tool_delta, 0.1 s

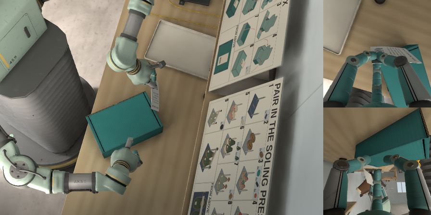R -61 1462 383, 13 77 63, -76 -33 56, 31, tips 0 -24 147, 20 12 147, -20 12 147. L 17 1415 625, 43 90 5, 52 -20 -83, 0, tips 0 6 147, 6 -4 146, -8 -5 147. Base. Camera 1593, 3 94 35, 100 -4 0

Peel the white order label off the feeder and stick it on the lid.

R500500500500500500501t500500500i500500500m500500500 L419505468500511489500t500495497i495503497m506504496 B500500500
